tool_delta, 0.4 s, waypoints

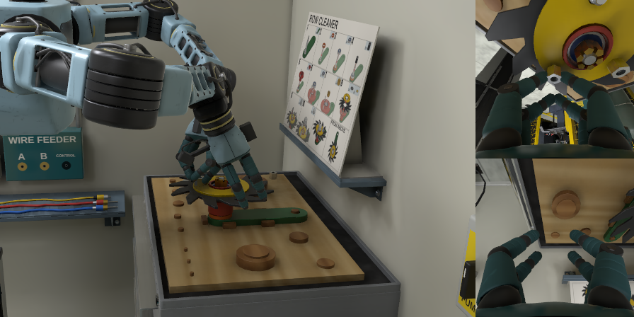R 35 385 1026, 42 91 8, -19 0 98, 42, tips 19 -29 131, 19 29 131, -19 28 131, -19 -29 131. L -77 430 1233, -17 93 -34, 89 0 -46, 13, tips 19 14 131, 19 -16 131, -19 -5 128, -19 6 128. Base. Camera 563, 1 30 95, 100 -4 0

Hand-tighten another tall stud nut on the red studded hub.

R500500500500500500499t500501500i500500500m500500500r500500500 L500497500509499521487t500486494i500521491m500510494r500489494 B500500500
